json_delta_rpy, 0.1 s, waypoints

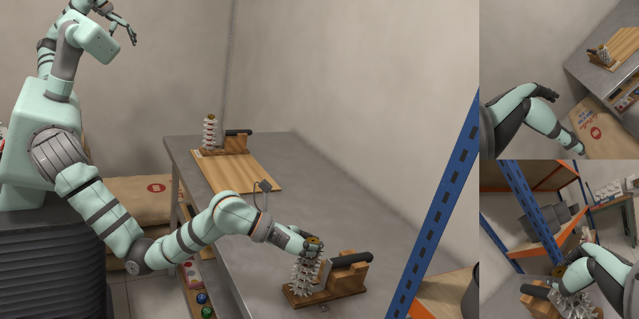R 612 -610 153, 94 5 -34, 5 -100 0, 3, tips 14 25 103, 15 41 102, 5 39 52. L 330 453 374, 0 0 -100, -100 0 0, 81, tips 13 10 103, 18 -89 104, 3 -89 105. Base. Camera 175 -1086 619, 39 82 -43, 92 -38 11

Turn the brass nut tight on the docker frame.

{"right": {"position": {"x": -1.3, "y": -0.3, "z": 1.4}, "rotation": {"roll": 0.0, "pitch": 0.1, "yaw": -1.7}, "grip": 0.00, "thumb": {"thumb_x": 3.9, "thumb_y": 37.8, "thumb_z": -21.2}, "index": {"index_x": 5.9, "index_y": -25.3, "index_z": -17.8}, "middle": {"middle_x": 0.3, "middle_y": -1.5, "middle_z": 1.2}}, "left": {"position": {"x": -0.4, "y": 0.1, "z": 0.1}, "rotation": {"roll": 0.0, "pitch": -0.1, "yaw": 0.0}}, "base": {"forward": -0.5, "left": 0.4, "turn_left": 0.0}}
